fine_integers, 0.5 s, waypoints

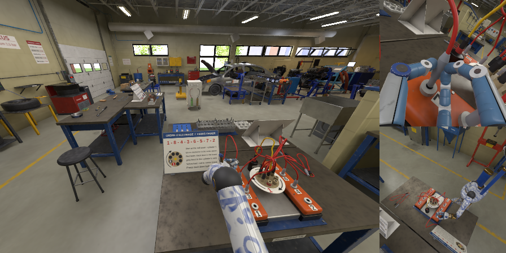R 738 36 144, 75 -66 -5, -66 -75 -6, 9, tips 0 -18 146, 6 7 142, -4 8 141. Base. Camera 28 174 752, 86 22 -46, 25 -97 0
73796,3617,14375,18542,-7601,18028,851,0,-1799,14599,606,746,14231,-403,823,14134,0,0,0

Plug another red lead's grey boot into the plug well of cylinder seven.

73816,3642,14670,18613,-7586,17944,760,0,598,13284,-1354,-714,12633,1251,-707,12575,0,-4,-3
